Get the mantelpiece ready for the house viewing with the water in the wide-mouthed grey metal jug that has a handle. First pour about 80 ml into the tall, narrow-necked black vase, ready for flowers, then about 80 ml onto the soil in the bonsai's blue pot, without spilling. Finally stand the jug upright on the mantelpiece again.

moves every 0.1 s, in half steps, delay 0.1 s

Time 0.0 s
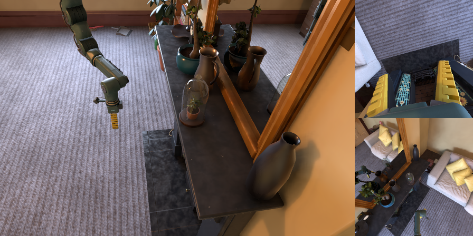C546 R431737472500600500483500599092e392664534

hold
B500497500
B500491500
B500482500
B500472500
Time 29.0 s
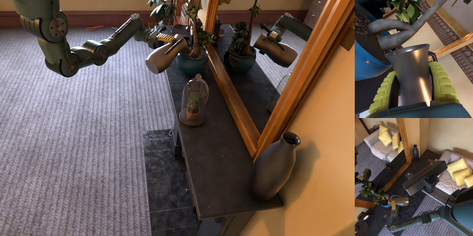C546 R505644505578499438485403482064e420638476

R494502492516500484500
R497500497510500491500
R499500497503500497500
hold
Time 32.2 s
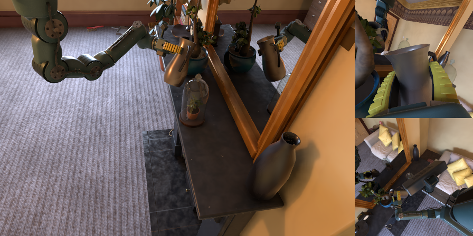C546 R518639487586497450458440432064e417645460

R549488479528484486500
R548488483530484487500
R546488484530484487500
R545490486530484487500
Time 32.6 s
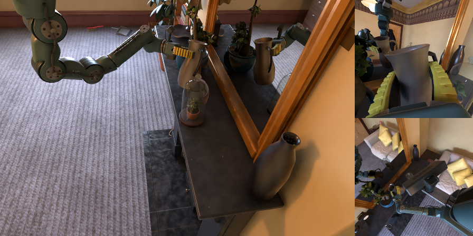C546 R530637482591496460461462416064e419646456

R545494486531484489500
R543500485530486491500
R534512488523488493500
R523524493516492495500
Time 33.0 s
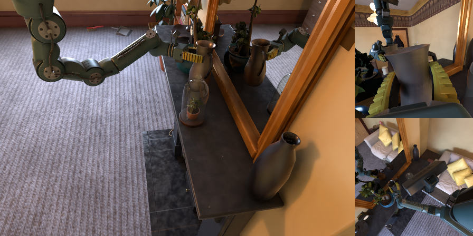C546 R539636478595496469469486406064e421647453

R511528498
R504520499
R501516503
R502512501501500498500
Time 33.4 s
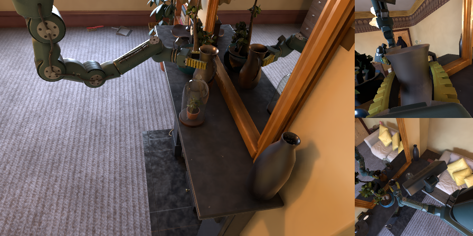C546 R542642477596496472472494404064e422648452

R502506501
R500504500
hold
R500500500502500501500
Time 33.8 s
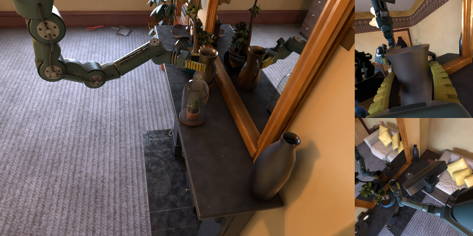C546 R542644477596495472472494404064e422649452

hold
hold
hold
R499502502500500500512
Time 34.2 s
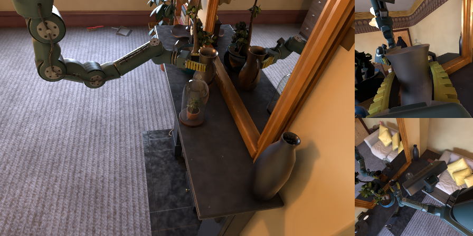C546 R542644477596496472472495404064e422649452

hold
hold
hold
hold
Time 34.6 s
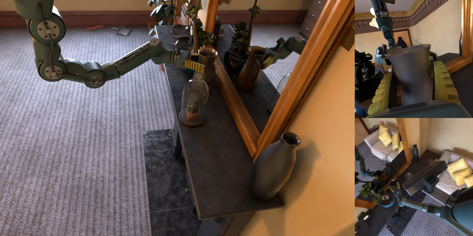C546 R542644477596495472472495404078e422649453

R496502501
R490500503
R484500505
R473500506
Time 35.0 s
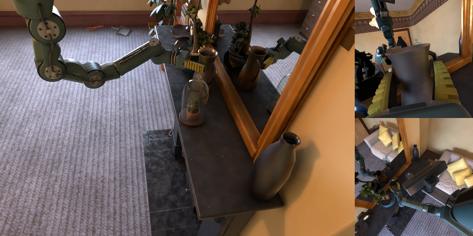C546 R541644478596496472472495404078e421649452

R459500509
R444500515500500500513
R430500521
R423502522
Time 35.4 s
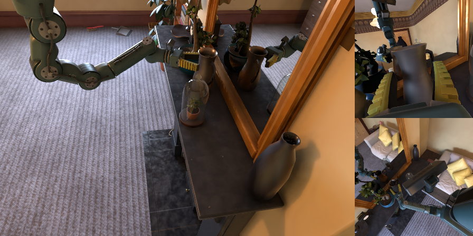C546 R532644480596496472472495404080e415651451

R428500520
R442498514
R461500510
R477500507
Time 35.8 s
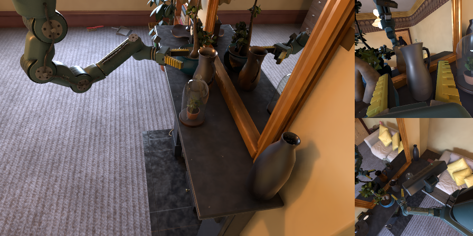C546 R517644484596496473472495404091e407652447

hold
hold
hold
hold
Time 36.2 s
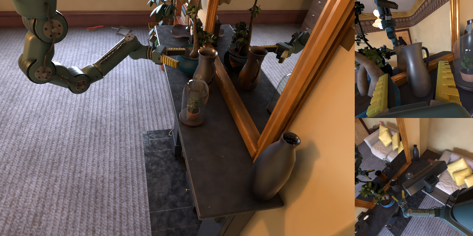C546 R514644485596496472472495404091e405652446

hold
hold
hold
hold
